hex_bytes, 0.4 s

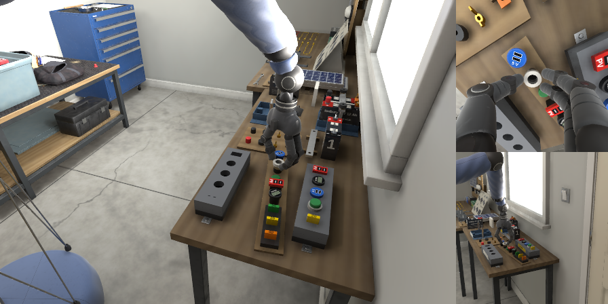R 164 526 733, 0 100 0, 64 0 -77, 32, tips 0 -28 176, 15 27 178, -15 27 178. Base. Camera 585, 0 56 83, 100 0 0

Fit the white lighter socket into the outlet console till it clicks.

8077FA823800800800C6E8007E2801800814801800814801800800800
